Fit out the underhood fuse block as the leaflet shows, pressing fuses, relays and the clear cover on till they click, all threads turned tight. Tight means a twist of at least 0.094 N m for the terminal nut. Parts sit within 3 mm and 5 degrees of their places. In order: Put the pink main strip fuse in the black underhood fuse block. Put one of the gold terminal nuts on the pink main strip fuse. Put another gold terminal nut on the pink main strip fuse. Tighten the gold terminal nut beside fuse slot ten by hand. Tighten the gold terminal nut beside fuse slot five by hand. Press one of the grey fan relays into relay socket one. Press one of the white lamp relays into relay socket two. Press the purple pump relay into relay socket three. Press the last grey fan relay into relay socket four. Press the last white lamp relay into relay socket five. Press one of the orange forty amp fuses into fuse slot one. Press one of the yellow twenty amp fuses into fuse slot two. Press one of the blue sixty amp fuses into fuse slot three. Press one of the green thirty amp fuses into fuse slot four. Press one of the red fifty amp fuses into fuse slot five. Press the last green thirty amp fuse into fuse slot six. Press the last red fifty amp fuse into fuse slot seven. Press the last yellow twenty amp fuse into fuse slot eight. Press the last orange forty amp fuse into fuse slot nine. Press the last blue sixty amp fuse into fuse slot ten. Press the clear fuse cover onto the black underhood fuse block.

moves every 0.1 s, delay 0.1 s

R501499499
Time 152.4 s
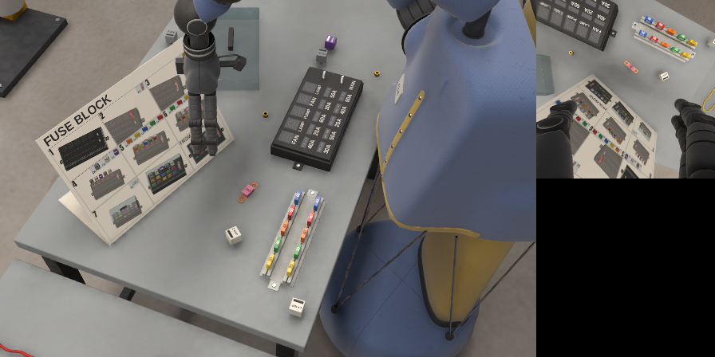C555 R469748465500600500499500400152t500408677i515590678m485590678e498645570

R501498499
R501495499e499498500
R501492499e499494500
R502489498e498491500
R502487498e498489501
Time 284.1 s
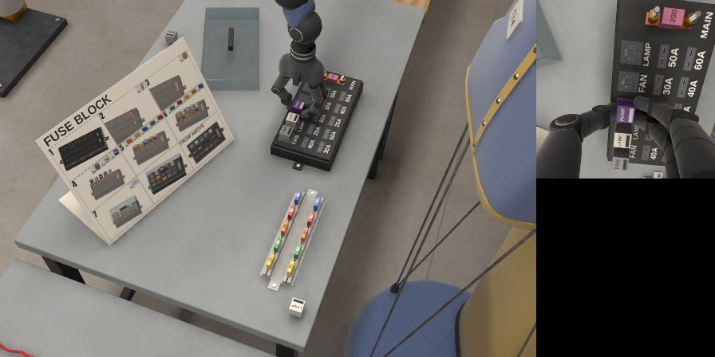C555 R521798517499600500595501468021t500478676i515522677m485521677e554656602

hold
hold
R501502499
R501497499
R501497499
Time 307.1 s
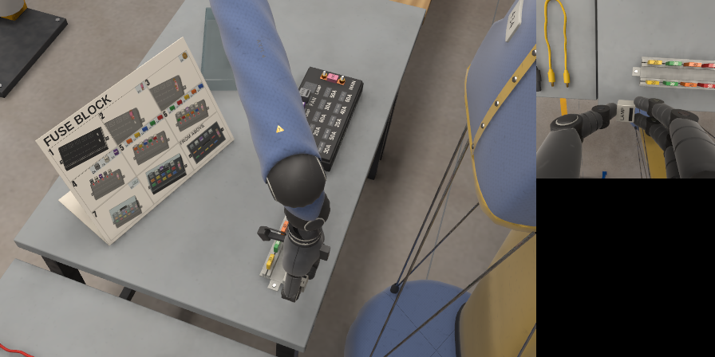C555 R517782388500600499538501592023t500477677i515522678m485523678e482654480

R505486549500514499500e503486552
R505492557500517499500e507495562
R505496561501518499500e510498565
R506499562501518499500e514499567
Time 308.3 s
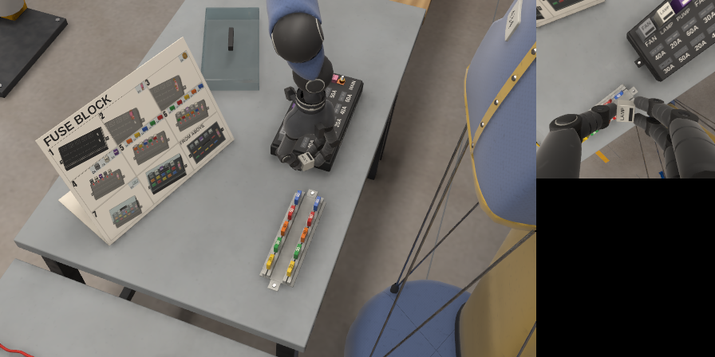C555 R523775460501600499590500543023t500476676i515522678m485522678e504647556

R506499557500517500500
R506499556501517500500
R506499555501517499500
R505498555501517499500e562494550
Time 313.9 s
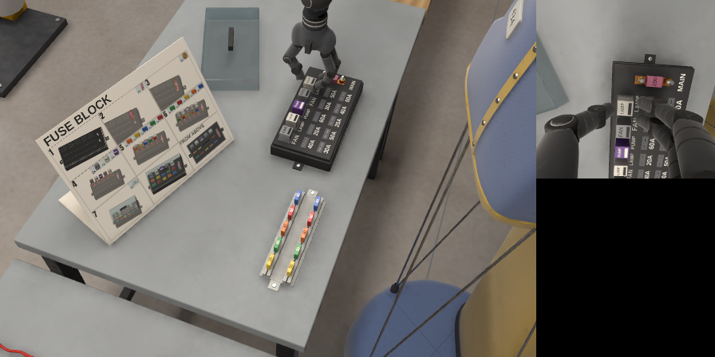C555 R529792538501600500593499464032t500472677i515527678m485527678e581651614

R499488479500500500500t500504500i500496500m500496500e486496496
R498492468t500506498i500496498m500497499e474499492
R497496458t500501500i500499500m500498500e462504486
R497499448t500504499i500496499m500497500e451507480
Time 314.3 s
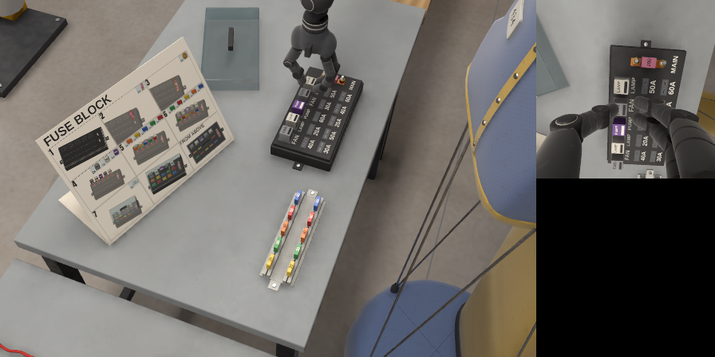C555 R528788527500600499593499464021t500478676i515521677m485522677e574650611

R496501442t500499501i500501501m500500501e443510472
R496501438t500499501e441513467
R497500437e441514461
R497500438e443513458
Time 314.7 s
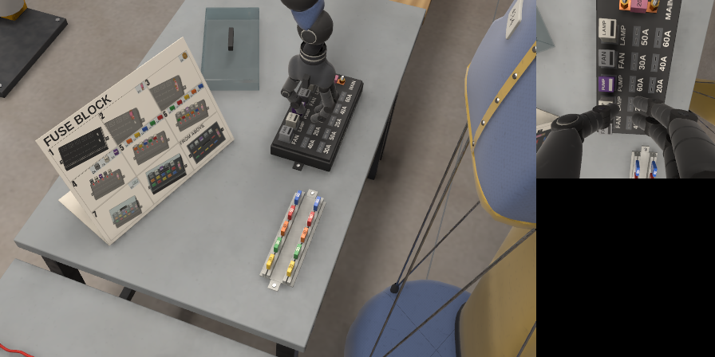C555 R526789501501600500593499464021t500478677i515521678m485521678e547654598

R496500437e445513453
R497501437e448514449
R497501438e452512447
R496501438e456512445
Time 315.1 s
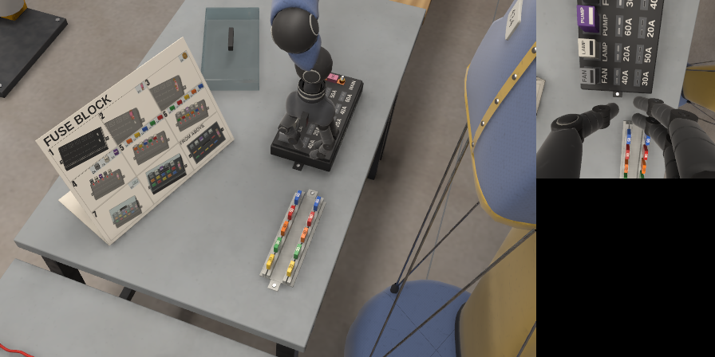C555 R525790474501600500593499464021t500477677i515522678m485522678e520660575

R496500437e460512442
R497500435e464512440
R497502438e470513440
R497504441e476513445
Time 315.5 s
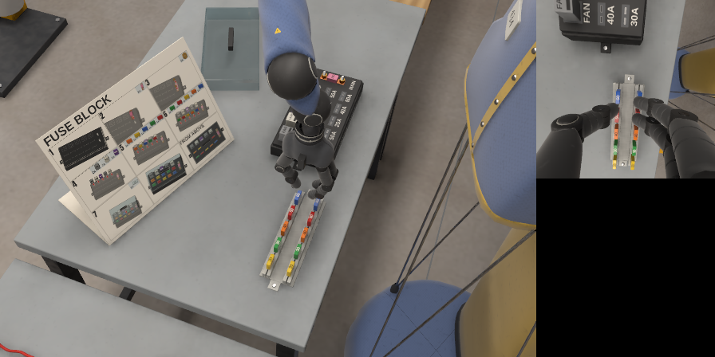C555 R522790446501600500593499464021t500477677i515522678m485522678e501665546

R498505451e483511455
R498505461499499501500
R499506472
R500505483
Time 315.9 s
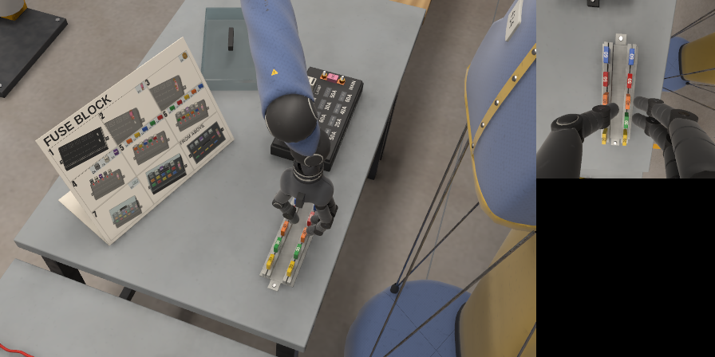C555 R521793426501600500594499465021t500477677i515522678m485522678e492670523

R500503491500500500500
hold
hold
hold
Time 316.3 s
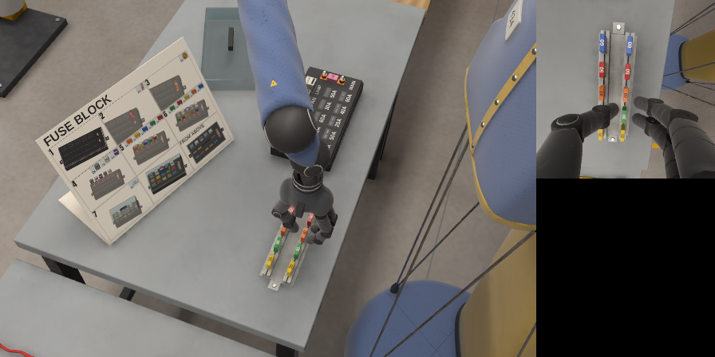C555 R521795423501600500594499465021t500477677i515522678m485522678e491673518

R502502500
R502505502
R503509504
R504513505500499501500
R503515504
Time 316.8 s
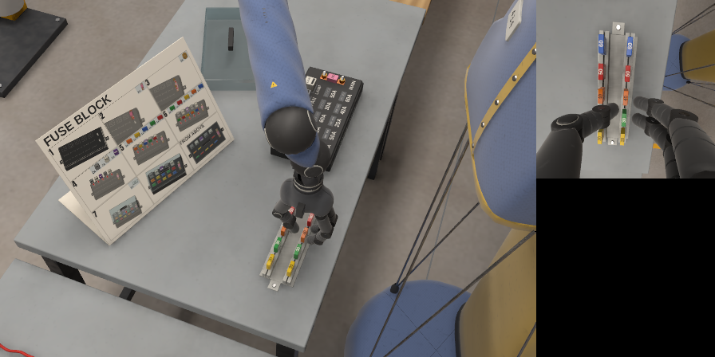C555 R521797424501600500594499465021t500477677i515522678m485522678e492674520

R502514502t500503500i500497500m500497500
R501510500t500504499i500498499m500497499
R501506499t500502500i500497500m500497500
R501503499t500504498i500497499m500497499
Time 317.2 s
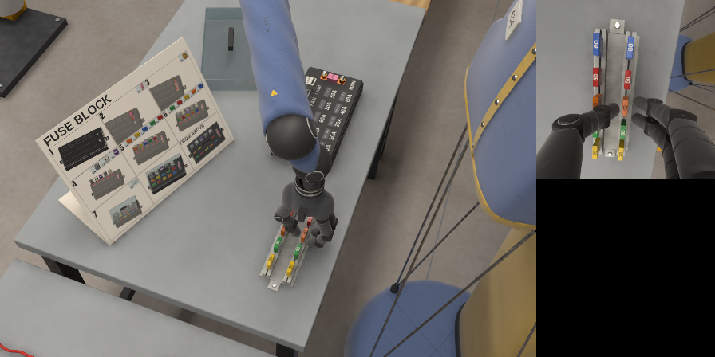C555 R522804426500600500594500466018t500480677i515520678m485520678e493679521

Rt500499500i500499500m500499500
Rt500499500
Rt500502501i500497501m500497501
Rm500496501
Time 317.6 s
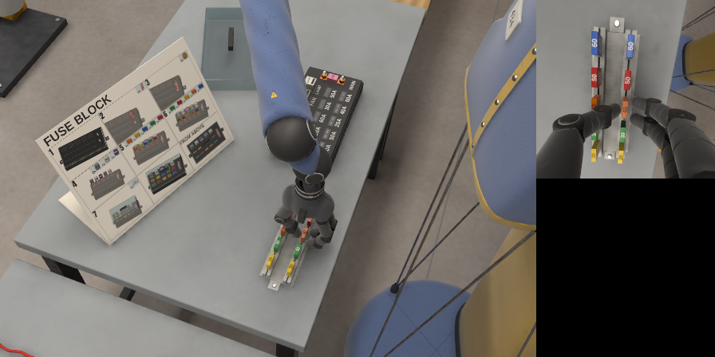C555 R522805426500600500594500466015t500480676i515518677m485518678e493680521

Rt500504500i500496500m500496500
Rt500505500i500495500m500494500
Rt500505500i500495500m500494500
Rt500499500i500495500
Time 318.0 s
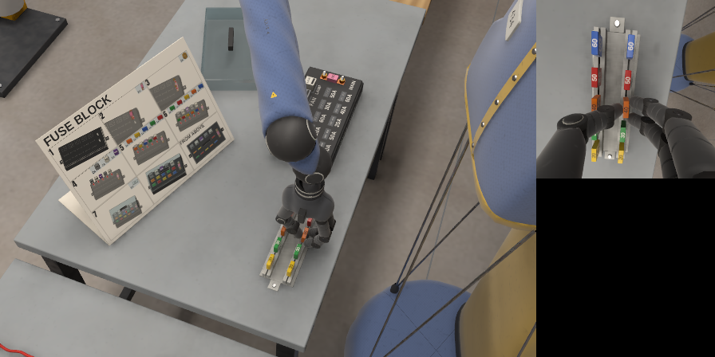C555 R522805426500600500594500466006t500485677i515514678m485513679e494680521

Rt500503499i500498499m500498499
Rt500508496i500495497m500495497
Rt500513494i500494496m500493496
Ri500492496m500492496
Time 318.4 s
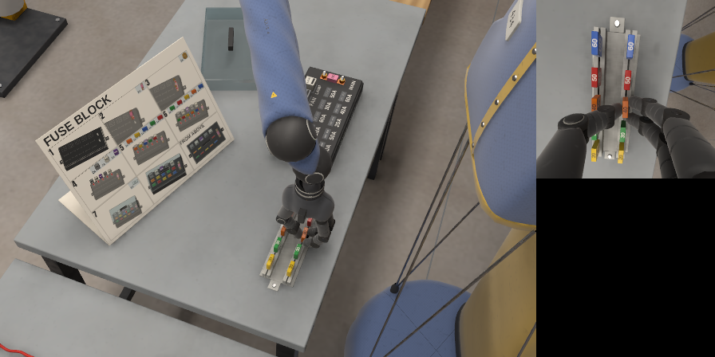C555 R522805426500600500594500466004t500485676i515512678m485512678e494680521

Rt500512495i500492497
Rt500511496m500492497
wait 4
Rt500505498i500496499m500496499
Rt500499500i500499500m500499500
Rt500498500i500501500m500501500
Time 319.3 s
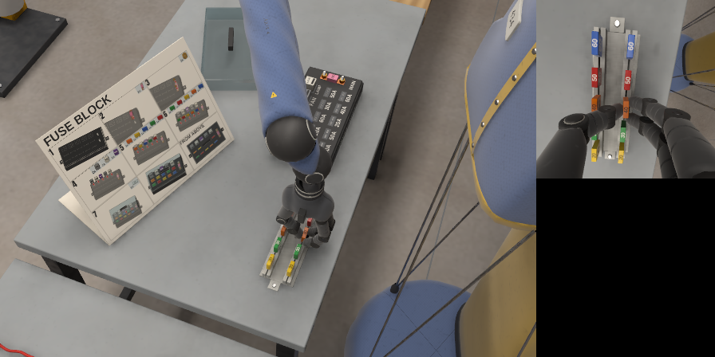C555 R522805426500600500594500466003t500486676i515513678m485512678e494680521

Rt500497500i500503500m500503500
Rt500497500i500504500m500504500
Rt500497500i500504500m500504500
Rm500504500
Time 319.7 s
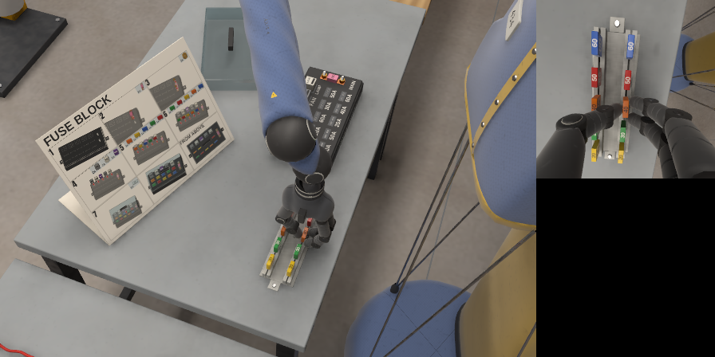C555 R522805426500600500594500466009t500483676i515515678m485514678e493680521

hold
Rt500499500i500501500
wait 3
R501499500
R502499502
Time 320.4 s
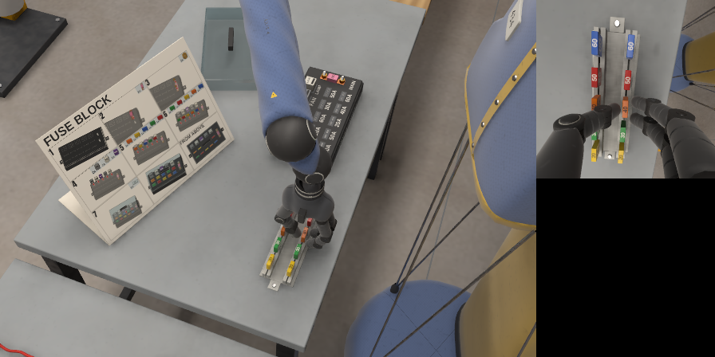C555 R522805426500600500594500466015t500480677i515518678m485518678e493680521

R502499502
hold
hold
hold
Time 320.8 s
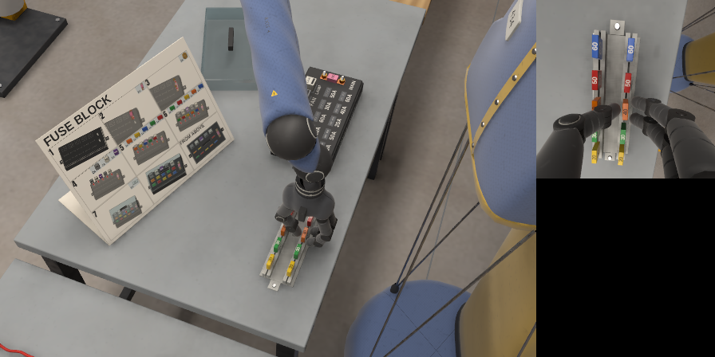C555 R522805427500600500594500466015t500480677i515518678m485518678e494680522

Rt500505500i500495500m500494500
hold
Rt500505500i500495500m500494500
Rt500505500i500495500m500494500
Rt500501499i500499499m500498499
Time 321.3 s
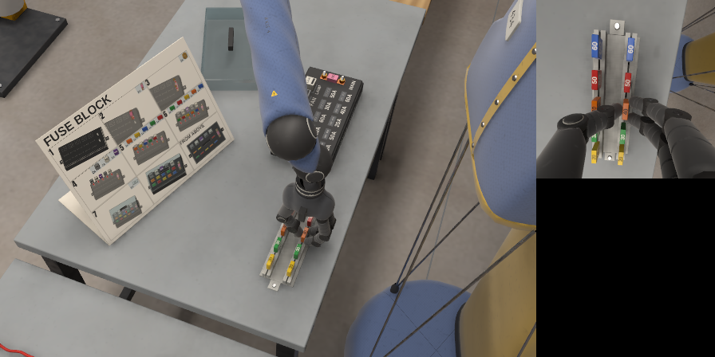C555 R522805426500600500594500466007t500484677i515514678m485513679e494680522

Rt500505498i500496498m500496498
Rt500509496i500493497m500493496
Rt500512495i500491497m500491496
hold
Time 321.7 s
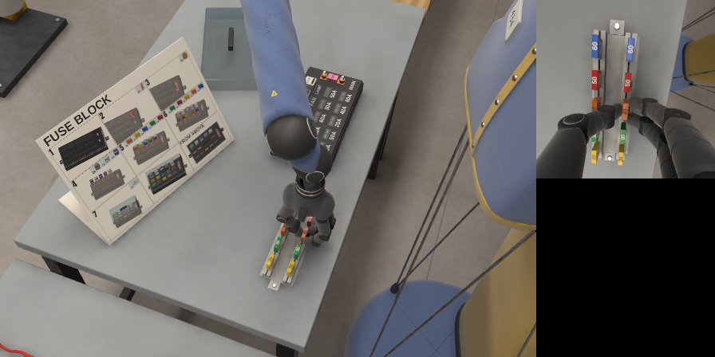C555 R522805426500600500594500466004t500485676i515513678m485512678e494680522

hold
Rm500491496
hold
hold
hold
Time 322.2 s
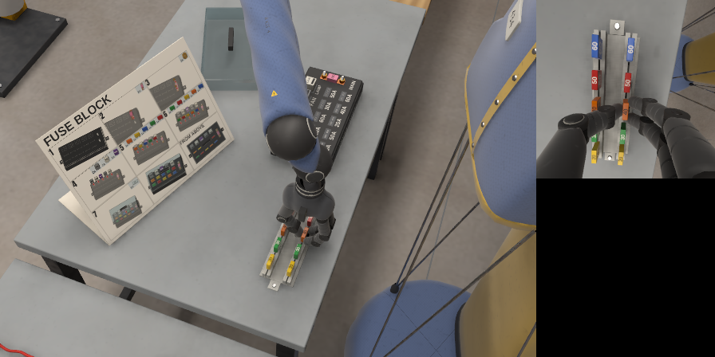C555 R522805426500600500594500466004t500486676i515513678m485512678e494680522

R501496499t500509496i500493497m500493497
R501492499t500508497i500494498m500494498e498492502
R501488499t500507497i500495498
R501485499m500495498
R501480502t500506498i500496498
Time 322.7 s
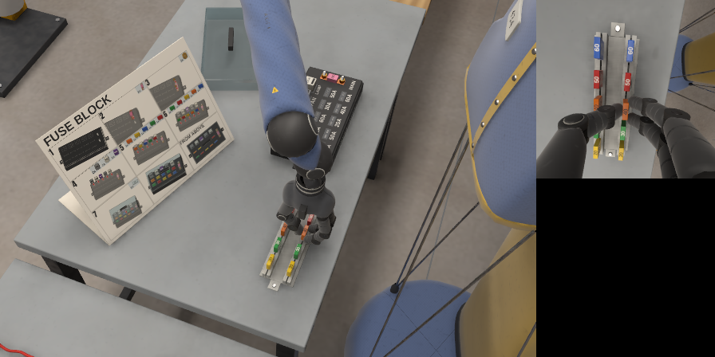C555 R522802426500600500594500466004t500486676i515513678m485512678e493677522

R501477505m500495498
R502478513t500505498
R502480523i500496499
R502484534
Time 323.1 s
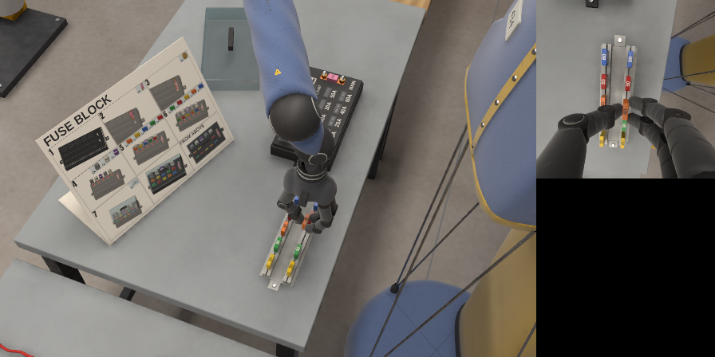C555 R522793430500600499594500466005t500485676i515513678m485512678e493671526

R503488543m500496499e519485550
R502493552e526484558
R503497558501501500500e534488565
R504499560m500495498e541490568
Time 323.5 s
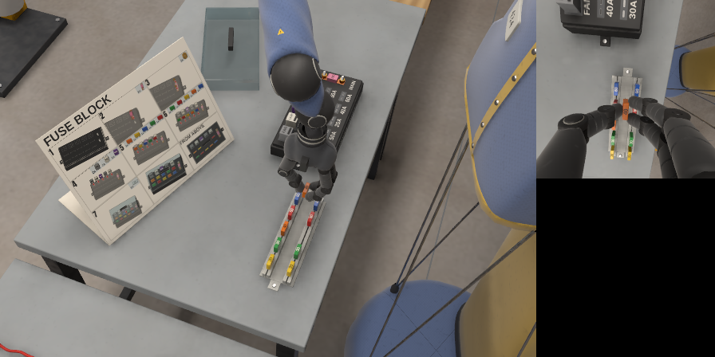C555 R523787449500600499594500466005t500485676i515513678m485513678e500664546

R503500559e546491565
R503503555e547493559
R503505548e545495550
R502506538e538497539
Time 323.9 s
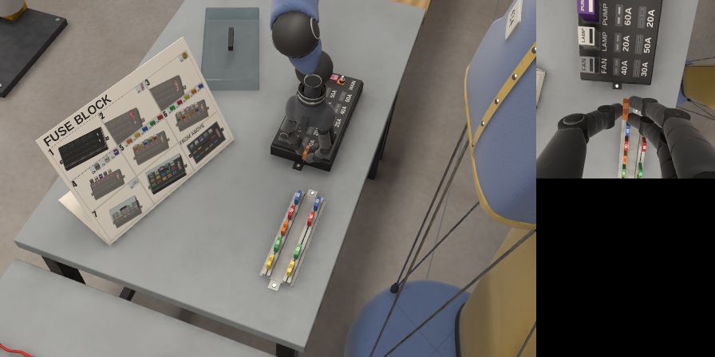C555 R524788476500600499594500465005t500485676i515513678m485512678e519660574

R501507528501501500500e529498529
R501507518e520501518
R501506509e513503511
R501503502e507502506
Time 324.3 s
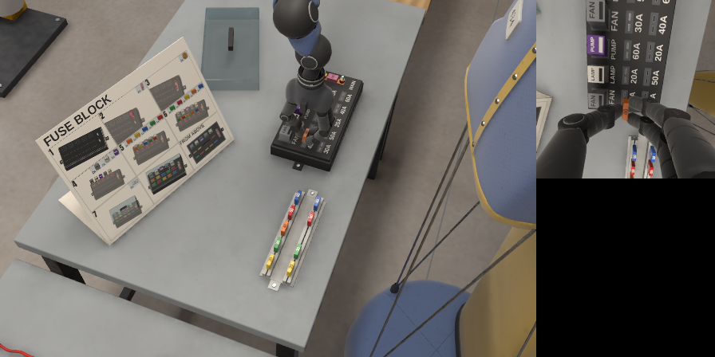C555 R525792489500600500593500464005t500485676i515513678m485512678e532659586

R501500499500500500500e504499504
hold
hold
hold
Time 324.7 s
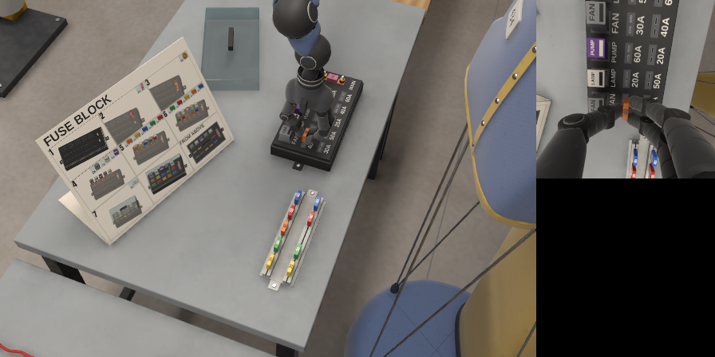C555 R525793490500600500593500464005t500485676i515513678m485512678e532660586

Rt500506498i500495498m500495498
Rt500509496i500492497m500492497
Rt500511495i500491496m500490496
hold
hold
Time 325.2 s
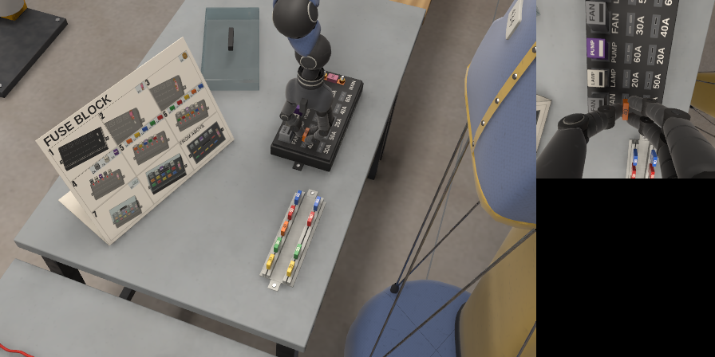C555 R525793490500600500593500464004t500486676i515512678m485512678e532660586

R502500500
R502501500500499500500
R502502500
R501503500
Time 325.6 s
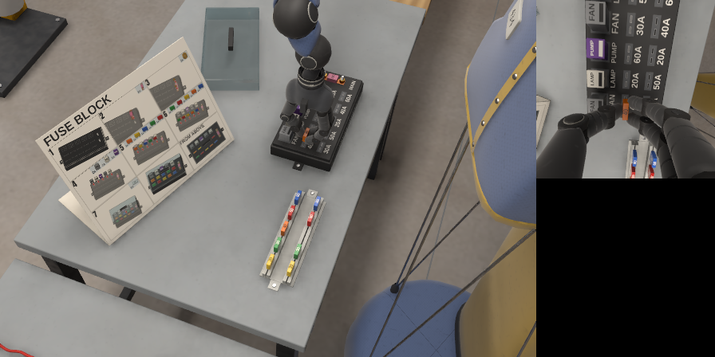C555 R525793491500600500594500465004t500486676i515512678m485512678e533660587

R501504499
R501504498
R501502499
R501500499
